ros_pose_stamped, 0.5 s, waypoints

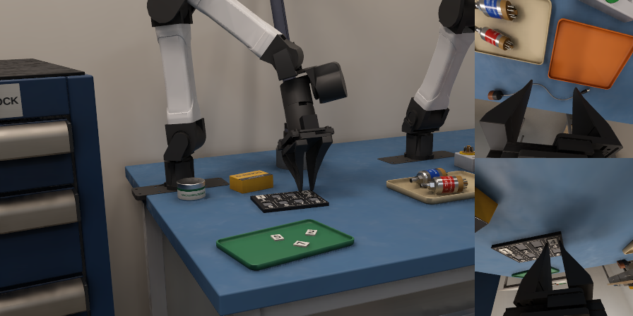R 239 -96 21, 45 -3 -89, 10 99 2, 20. L 397 294 117, -4 -3 -100, 0 100 -3, 75. Camera 1193 -560 310, -92 32 -21, 33 94 -4
right_pose: {position: {x: 0.2393, y: -0.0957, z: 0.0208}, orientation: {x: 0.053, y: 0.971, z: -0.005, w: 0.233}}
right_gripper: {position: 0.0200}
left_pose: {position: {x: 0.3974, y: 0.2939, z: 0.1174}, orientation: {x: 0.000, y: -1.000, z: 0.015, w: 0.019}}
left_gripper: {position: 0.0750}

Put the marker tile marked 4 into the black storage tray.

right_pose: {position: {x: 0.2364, y: -0.1000, z: 0.0442}, orientation: {x: 0.050, y: 0.973, z: -0.016, w: 0.227}}
left_pose: {position: {x: 0.3974, y: 0.2938, z: 0.1174}, orientation: {x: -0.001, y: -1.000, z: 0.015, w: 0.019}}
